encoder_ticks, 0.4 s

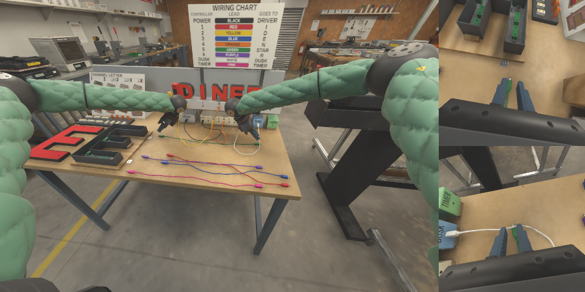R joints 108 16 -122 91 -90 100 -25, 820 -93 920, 5 -64 -76, -100 -7 0, 21. L joints 106 49 -119 99 -111 100 -45, 818 449 919, 4 64 -77, 100 -6 0, 21. Torso joints 601. Base. Head 8 38. Camera 151 16 1371, 77 11 -63, 14 -99 0
3276,2232,662,3084,1023,3186,1759,21,3253,2605,697,3172,783,3188,1534,21,601,0,0,2048,2140,2481

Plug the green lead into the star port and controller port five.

3269,2229,661,3079,1026,3186,1768,21,3246,2606,696,3167,784,3186,1541,21,601,0,0,2048,2140,2481
